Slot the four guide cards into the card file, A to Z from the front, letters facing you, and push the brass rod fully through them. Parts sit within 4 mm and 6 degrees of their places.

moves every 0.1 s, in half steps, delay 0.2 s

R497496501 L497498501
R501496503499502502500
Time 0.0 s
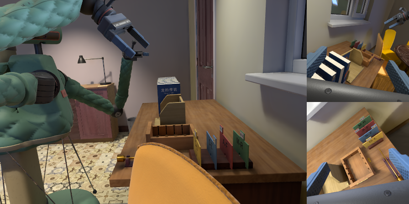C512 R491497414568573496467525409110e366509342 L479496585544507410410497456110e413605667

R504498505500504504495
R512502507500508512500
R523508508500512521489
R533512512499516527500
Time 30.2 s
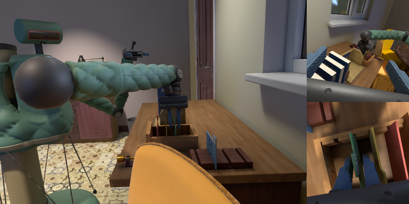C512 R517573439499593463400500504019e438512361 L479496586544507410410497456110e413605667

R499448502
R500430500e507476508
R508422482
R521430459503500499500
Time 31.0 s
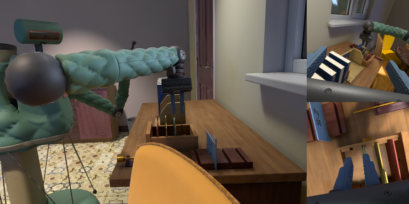C512 R522554429499594465400500504019e433511359 L478496585544507410410497456110e413605667

R548506412e495502497
R549504415501500498500
R546504420
R539504432501500498500
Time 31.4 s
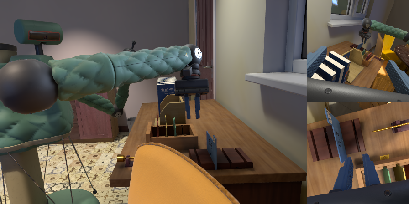C512 R533556411498594466400499504019e430513357 L479496586544507410410497456110e413605667

R528500451
R514498471
R504496489
hold
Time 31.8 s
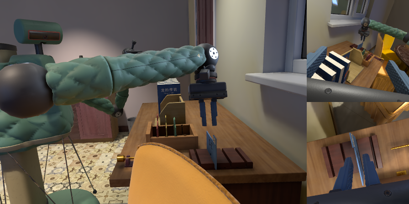C512 R541557398498594467400500505019e430514357 L479496585544507410410497456110e413605667

R497496501
hold
R497498501
R499506502
R498518503
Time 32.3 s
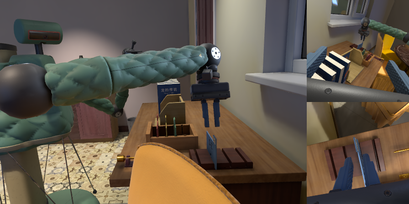C512 R541557397499594467400500504019e430515356 L479496585544507410410497456110e413605667

R498540503
R496554502
R496556502
R498548503501498498500e509498505
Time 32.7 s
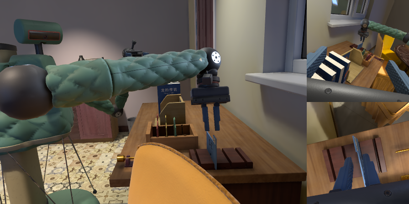C512 R541565398499594466400500504019e430516356 L479496586544507410410497456110e413605667

R498532503
R496516502
R497506501
hold
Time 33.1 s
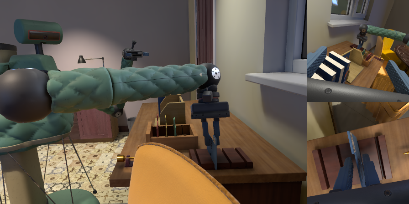C512 R541573398499594467400501504019e430517356 L479496585544507410410497456110e413605667

hold
R496494502500500500481
hold
hold
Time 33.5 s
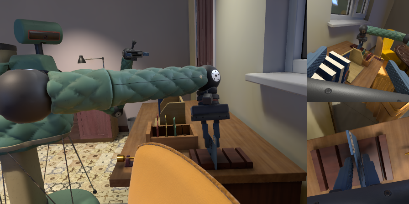C512 R541574398499594467400501504015e430517356 L479496585544507410410497456110e413605667

hold
hold
hold
R499484502
R499468502
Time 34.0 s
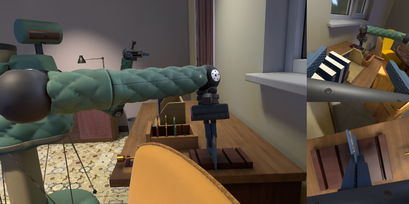C512 R541574398499594467400500504002e430517356 L479496585544507410410497456110e413605667

R497440505
R492420514
R482422540
R470434568
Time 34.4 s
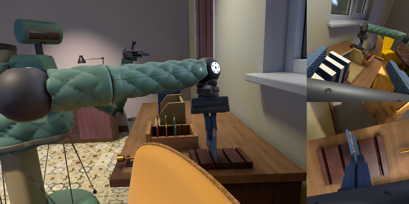C512 R541564399499594467400501504002e430516356 L479496585544507410410497456110e413605667

R463456589e527472518
R460474599e530470520
R457490604e536468525
R456498601
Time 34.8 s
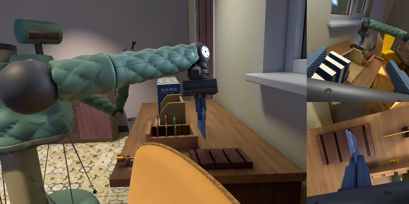C512 R534554416500594467400501503002e433511358 L479496586544507410410497456110e413605667

R461504593
R465510581
R475514560
R486514533
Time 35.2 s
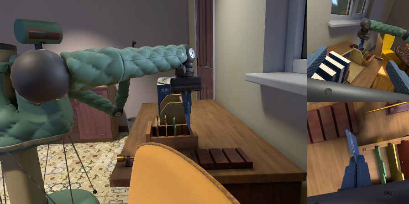C512 R526555435500594466400501504002e439507362 L479496585544507410410497456110e413605667

R493508512
R495502504
hold
hold
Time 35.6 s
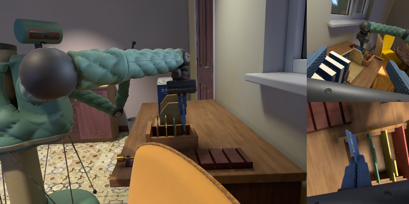C512 R525558439499594467400501504002e440507363 L479496585544507410410497456110e413605667

R499504502
R499512502500502500500
R497518501e511496509
R497520501e509496508
R499526502
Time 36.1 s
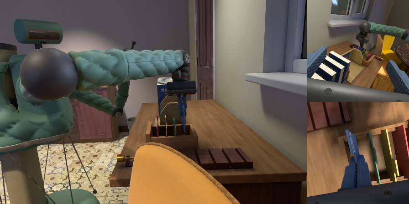C512 R525560439499594467400500504002e440507364 L479496586544507410410497456110e413605667

R497532501
R497536501
R497536501
R497528501
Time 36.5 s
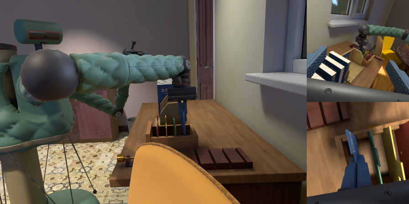C512 R525568439499594467400500505002e441509364 L479496586544507410410497456110e414605667

R497516501
hold
hold
hold
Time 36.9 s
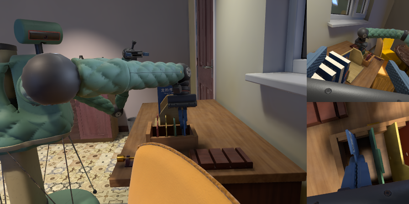C512 R525573439499594467400500504002e441510363 L479496585544507410410497456110e413605667

R497498501500500500517
hold
hold
R499496502
hold
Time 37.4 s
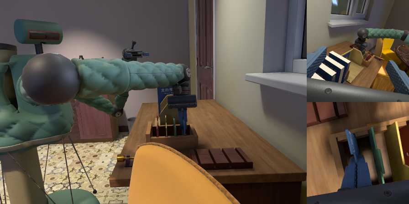C512 R525573439499594467400500504015e441510363 L479496586544507410410497456110e413605667

hold
R497492501
R497484501
R497470501
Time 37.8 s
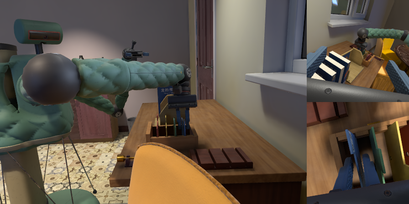C512 R525573439499594467400500504019e441510364 L479496586544507410410497456110e413605667

R497452501e506484506
R497442501e507476508
R496438502e508480509
R498446503
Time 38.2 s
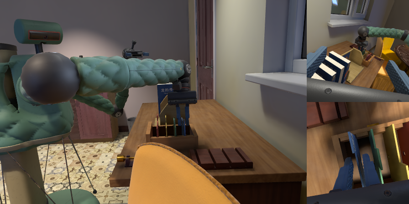C512 R525566439499594467400500504019e440508363 L479496585544507410410497456110e413605667

R499462502
R498478499
hold
R497494501
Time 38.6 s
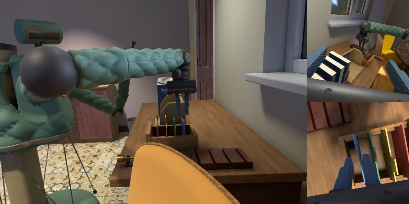C512 R525557439499594467400500504019e440506364 L479496586544507410410497456110e413605667

hold
hold
B497501500
B488505500
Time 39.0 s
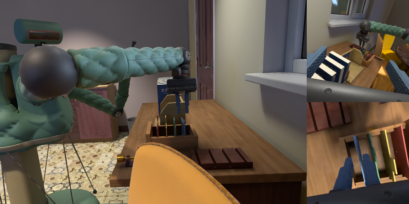C512 R525557439499594467400500504019e440506364 L479496585544507410410497456110e413605667

B476511500
B464517500
B454522500
R494492503 B447525501
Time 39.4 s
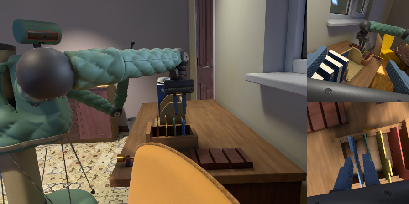C512 R516557440499594467400500505019e430506365 L469496587544507410410497456110e403605669

B442527501
B441527500
B445525500
B451522500
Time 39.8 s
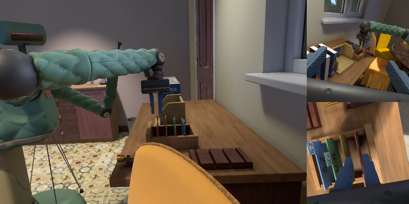C512 R493556444499594467400500504019e405506369 L446495590544507410410497456110e378605672

B458519500
B470514500
B483508501
hold
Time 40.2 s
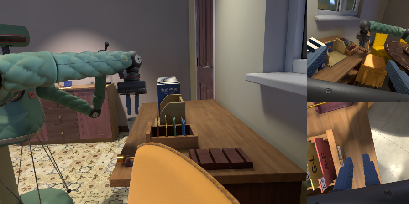C512 R471556447499594467400501504019e387506371 L424495593544507410410497456110e359605674

hold
hold
hold
hold
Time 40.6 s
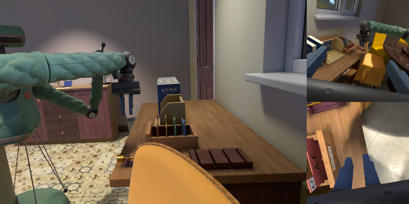C512 R471557447499594467400500504019e386506372 L424496593544507410410496456110e358605675

hold
hold
hold
R497498494500496500500 L497498501
